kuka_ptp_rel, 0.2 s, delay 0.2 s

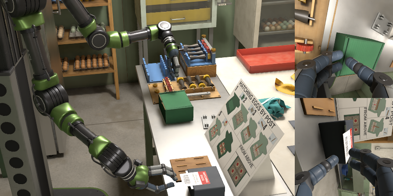R joints 43 4 75 31 -60 -63, 564 -464 83, 95 13 -27, 26 4 96, 18, tips 0 -18 146, 12 17 147, -12 17 147. L joints 20 20 73 65 -92 92, 610 247 152, 14 -40 -91, 29 -86 42, 4, tips 0 11 146, 12 -10 147, -12 -9 147. Torso joints 742. Base. Camera 540 -1610 1051, -4 87 -48, 100 2 -4

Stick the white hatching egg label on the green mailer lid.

R: PTP_REL {A1 -1.25, A2 0.84, A3 -1.30, A4 -0.26, A5 1.01, A6 0.96}
R: GRIP(17.4)
R: SET_thumb({thumb_x 0.0, thumb_y 1.5, thumb_z -0.4})
L: PTP_REL {A1 0.00, A2 0.03, A3 -0.06, A4 0.00, A5 0.01, A6 -0.02}
L: GRIP(4.1)
